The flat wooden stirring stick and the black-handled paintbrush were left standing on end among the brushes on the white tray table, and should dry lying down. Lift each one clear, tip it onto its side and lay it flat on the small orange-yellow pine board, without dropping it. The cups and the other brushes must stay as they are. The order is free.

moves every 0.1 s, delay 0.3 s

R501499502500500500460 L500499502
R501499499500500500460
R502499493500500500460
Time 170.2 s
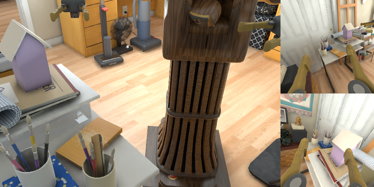C535 R444581477506507400400500494100e452508509 L582575425406507467466492594100e674510467

R506497480500500500460
R510495464500500500460
R514493450500500500475e524483474
R517491440e530485460
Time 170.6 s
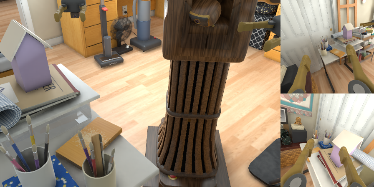C535 R445581475506507400400500494061e452508509 L582575425406507467466492594100e674510467

R518491434e533486457
R519491431e534487461
R520490431e533488468
R520490431e531490471
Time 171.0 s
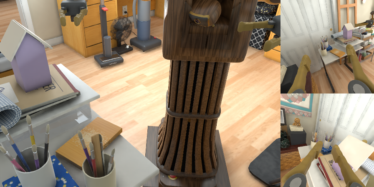C535 R449579459506507400400500494026e458504503 L582575425406507467466492594100e674510467

R520490430e530493471
R520490429e529497469
R520489429e528500468
R520489430e527503467
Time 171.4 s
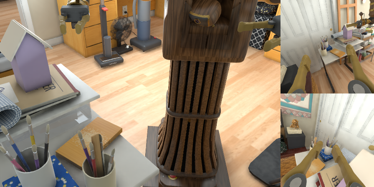C535 R455576436506507400400500494026e468499494 L582575425406507467466492594100e674510467

R519489432e525506466
R518490436e523508466
R515491447e519510470
R511493462e514510474
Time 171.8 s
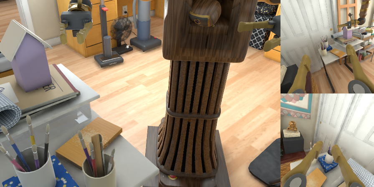C535 R461573413506507400400500494026e476497487 L582575425406507467466492594100e674510467

R507495478
R503496489
hold
R500499500
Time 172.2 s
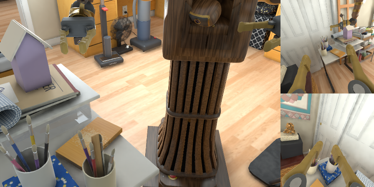C535 R465571396506507400400500494026e483498480 L582575425406507467466492594100e674510467

hold
hold
hold
hold
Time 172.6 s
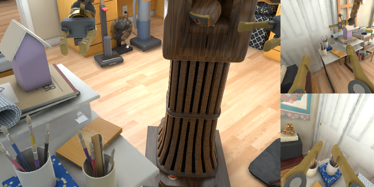C535 R466571394506507400400500494026e484498479 L582575425406507467466492594100e674510467

R499499503
R499498504
hold
hold
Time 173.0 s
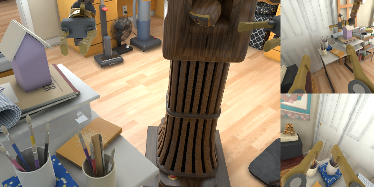C535 R466571394506507400400500494026e484498479 L582575425406507467466492594100e674510467

hold
hold
R500500501
R503505498502499500500
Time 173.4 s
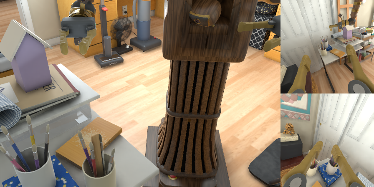C535 R466570394506507400400500494026e484498479 L582575425406507467466492594100e674510467

R509513493504497500500e495513485
R517524486507495501500e490518483
R526534480510493501500e484523480
R534542474513491501500e481528477
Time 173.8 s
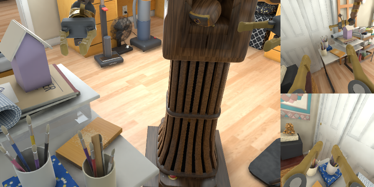C535 R466571394506508401400500494026e484498479 L582575425406507467466492594100e674510467

R541546471516489501500e478532476
R546548470517488502500e475537476
R549545470517487503500e472542477
R548540471516486504500e470546479
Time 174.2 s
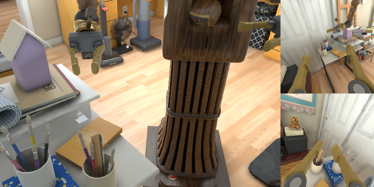C535 R475583386514519403401501486026e479503476 L582575425406507467466492594100e674510467

R543531472515486504500e468549482
R534522474514487505500e468551485
R523512476512489505500e468552489
R510504480511491506500e468552493
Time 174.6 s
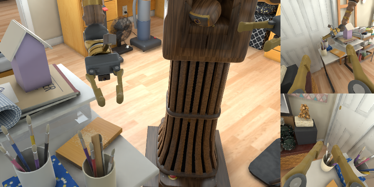C535 R490597376526537411404501473026e471512472 L582575425406507467466492594100e674510467

R496498484510493506500
R483493488509494505500
R473491492508496504500e474547502
R466491497508498504500e476547503
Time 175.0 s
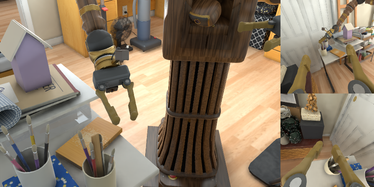C535 R497602368533549419407501463026e461524470 L582575425406507467466492594100e674510467

R463492501507500504500e482541501
R465493504506500503500e487535500
R472495505504501502500e494526496
R481496505503500501500e499520493
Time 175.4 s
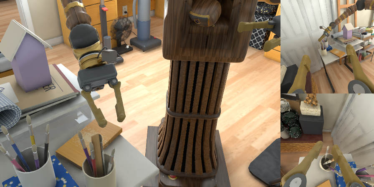C535 R490601363534559427409500458026e452535474 L582575425406507467466492594100e674510467

R490498504e503515490
Re506511487
hold
hold
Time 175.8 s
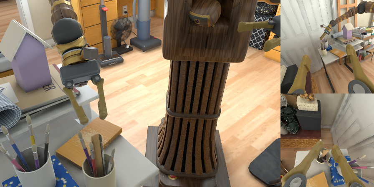C535 R479599364533564430409500458026e446542478 L582575425406507467466492594100e674510467

hold
hold
hold
R502498502
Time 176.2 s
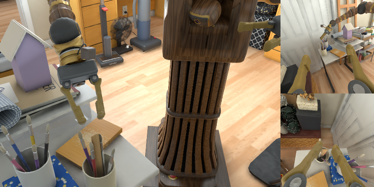C535 R478599364533564431409501458026e446543478 L582575425406507467466492594100e674510467

hold
hold
hold
hold
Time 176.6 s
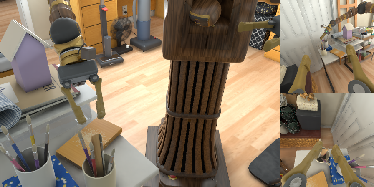C535 R479599364533564431409501458026e446543478 L582575425406507467466492594100e674510467

R501501502
R502506501
R503513498
R503519496500499501500
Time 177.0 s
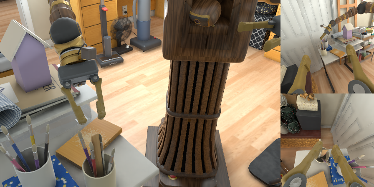C535 R479599364533564431409501458026e446543478 L582575425406507467466492594100e674510467

R503521496
R503519498
R503514500
R503509501
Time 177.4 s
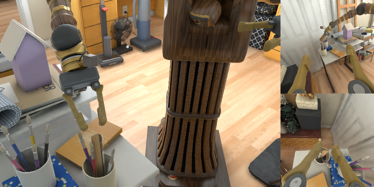C535 R479604362533564431410500457026e447544476 L582575425406507467466492594100e674510467

R502505502
hold
hold
hold
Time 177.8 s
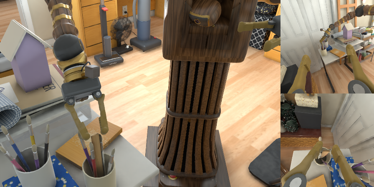C535 R480608361533564431410500457026e448548473 L582575425406507467466492594100e674510467

R501498503500500500473
hold
hold
hold
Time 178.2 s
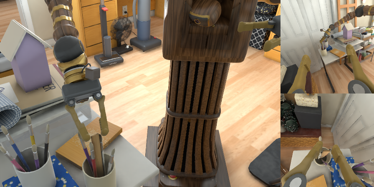C535 R480609361533564431410500457026e448548473 L582575425406507467466492594100e674510467

hold
R500496503
R500491503
R500479503
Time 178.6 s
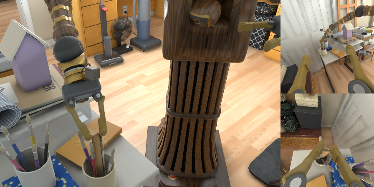C535 R480609361533564431410501457018e448548473 L582575425406507467466492594100e674510467

R501466502
R501450502
R501438502
R501429503
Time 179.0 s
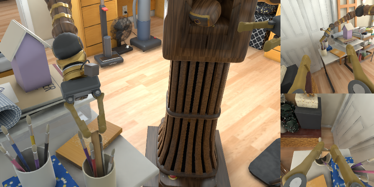C535 R480606361533564431410501457018e447547474 L582575425406507467466492594100e674510467

R501426503
R501424503
R500424503
R500424503
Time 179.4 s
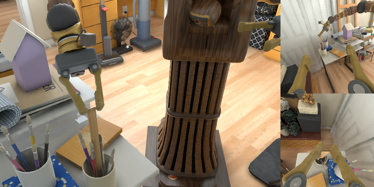C535 R480587361533564431410501457018e447541476 L582575425406507467467492594100e674510467

R501426504500500501500
R501436508499499503500
R501450514498497506500
R501472522497495511500
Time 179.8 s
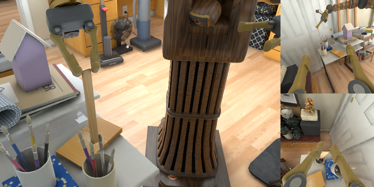C535 R480563361533565431410500457018e450532478 L582575425406507467466492594100e674510467

R501493529496493515500
R501512533496491519500
R501524535496490520500e492501512
R501532535497489521500
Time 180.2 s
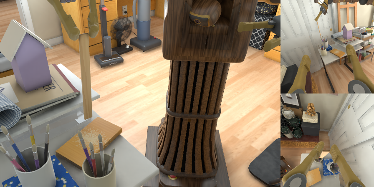C535 R480548364532565431411495454018e452526480 L582575425406507467466492594100e674510467

R501537534497488522500
R501540533498488522500
R501541531498488522500
R501541530499488522500
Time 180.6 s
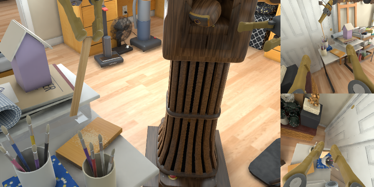C535 R480556375523568431421471445018e447525489 L582575425406507467467492594100e674510467

R501541530499488522500
R501541530500488522500
R501542529500488522500
R501543529501487521500
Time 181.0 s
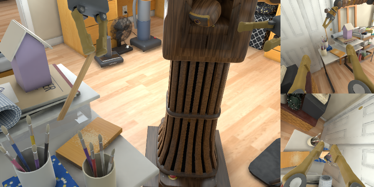C535 R481569384515571432439452437018e443528495 L582575425406507467467492594100e674510467

R501543528501487521500
R501543528502487521500
R501543528502487522500
R501543528502487522500
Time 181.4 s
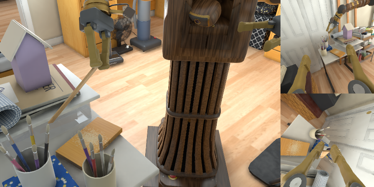C535 R481583393506574433462440430018e440531498 L582575425406507467467492594100e674510467

R500543528503487521500
R500543527503487521500
R500543527504487521500
R500543527505487521500
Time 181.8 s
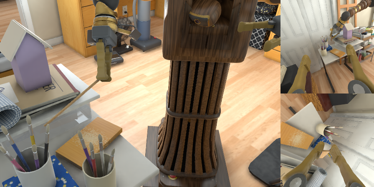C535 R481597401498576435488435425018e439533499 L582575425406507467466492594100e674510467

R500543526505487521500
R500543526505487520500
R500543526506487520500e513507464
R500543526507486520500
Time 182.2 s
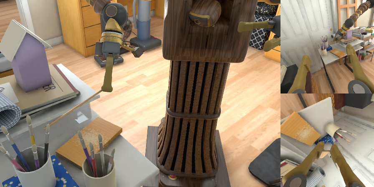C535 R481611409489577437514438422018e439535496 L582575425406507467466492594100e674510467

R500544526507486520500
R500544525507486520500
R500544525507487519500
R500544524508487519500
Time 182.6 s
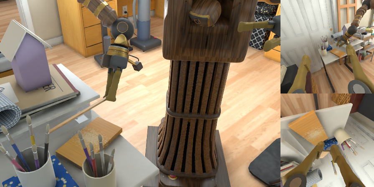C535 R482624416482578440536448422018e442537488 L582575425406507467466492594100e674510467

R500544524509487519500
R500542523509487518500
R500538521508488516500
R501529516506491513500
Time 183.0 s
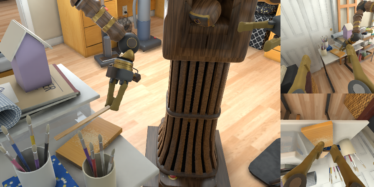C535 R482638423474577442557464426018e447541477 L582575425406507467466492594100e674510467

R500520511505494509500
R500511507
Re506506494
hold
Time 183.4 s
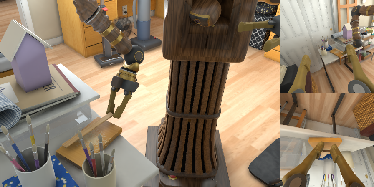C535 R482651429467577445572483432018e455548465 L582575425406507467466492594100e674510467

hold
hold
hold
hold
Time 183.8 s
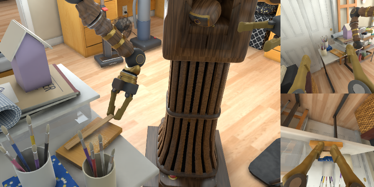C535 R482654430465577447574488434018e457550463 L582575425406507467466492594100e674510467

hold
R499500502
hold
hold
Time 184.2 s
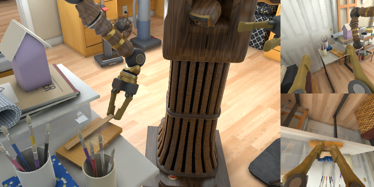C535 R482654430465577447574488434018e457550463 L582575425406507467466492594100e674510467

R499500502
hold
hold
R500501502
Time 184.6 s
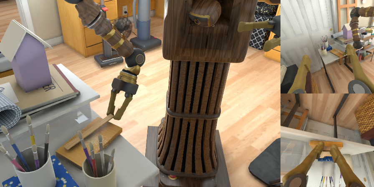C535 R482654431465577447574487434018e456550463 L582575425406507467466492594100e674510467

R500502502499500500500
R500504501
R499505501498500499500
R500506501498500499500
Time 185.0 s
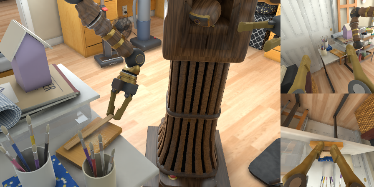C535 R482654431465577447574487434018e456550463 L582575425406507467466492594100e674510467

R499505501498500499500
R500505501498500499500
R500505501
R500505502499501499500
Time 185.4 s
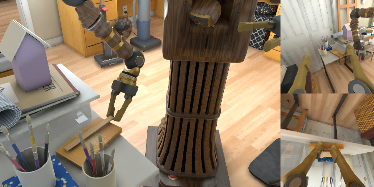C535 R481656430466576445574486434018e456552463 L582575425406507467466492594100e674510467

R500504502
R500503502
hold
hold
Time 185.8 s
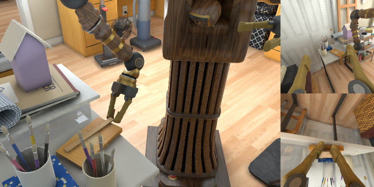C535 R481658430466576444573484434018e456554463 L582575425406507467466492594100e674510467

hold
R500500502500499500510
hold
hold
hold
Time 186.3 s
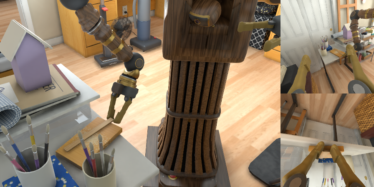C535 R481658430466576444573483433018e456555463 L582575425406507467466492594100e674510467

R500498502
R502495504
R504489507500501500500
R507483510499503499500
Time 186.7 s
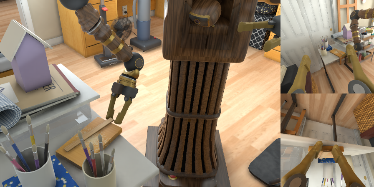C535 R482658430467576444573483434028e456555463 L582575425406507467466492594100e674510467

R508479511498506497500
R508480510495511495500
R506484508493517492500
R503488505490522489500
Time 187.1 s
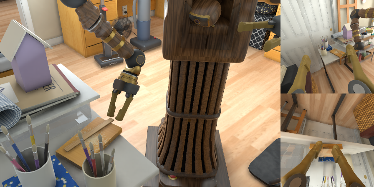C535 R483655432467576444572482433028e456553463 L582575425406507467466492594100e674510467

R500491503489526488500
R499493501487527487500
R499492500487528487500
R499491499486528486500e495515505
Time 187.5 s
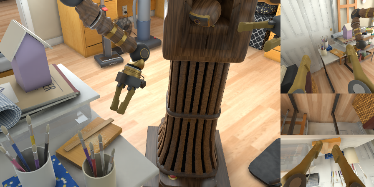C535 R485650434464575445559473424028e454553465 L582575425406507467466492594100e674510467

R498489498485527486500
R498488497485527487500
R498486496485527487500
R498484495484527487500
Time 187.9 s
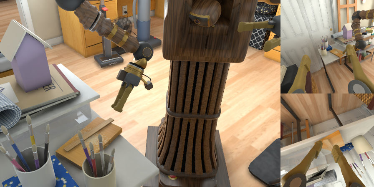C535 R485647434457573446524452416028e452557467 L582575425406507467466492594100e674510467

R498481494484527487500
R499478493483526487500
R499476493483526488500
R499473492482526488500
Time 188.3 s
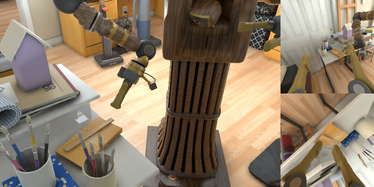C535 R484643432452571448491437423028e449560469 L582575425406507467466492594100e674510467

R499471491482526488500
R499468490482525488500
R500466488481525488500
R500464486481525488500
